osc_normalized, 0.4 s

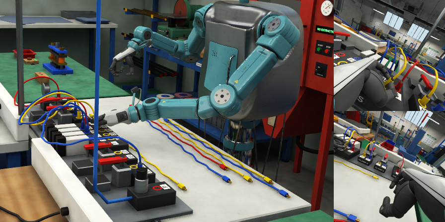R 364 -403 151, 4 26 -97, 99 -17 0, 16, tips 17 25 106, 17 69 108, 7 43 75. L 609 -78 71, 54 -76 -37, -82 -57 0, 2, tips 18 -34 106, 19 -57 107, 7 -45 63. Base. Camera 1204 1595 633, -45 -85 -28, -89 46 6

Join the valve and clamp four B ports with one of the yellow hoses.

[0.000, 0.000, 0.000, 0.000, 0.000, 0.000, 0.66, 0.000, 0.000, 0.000, 0.000, 0.000, 0.000, 0.000, 0.000, 0.000, -0.013, 0.029, 0.005, 0.015, 0.008, -0.002, 1.00, -0.003, 0.025, 0.013, -0.004, -0.023, 0.012, 0.000, 0.000, 0.000, 0.000, 0.000, 0.000]
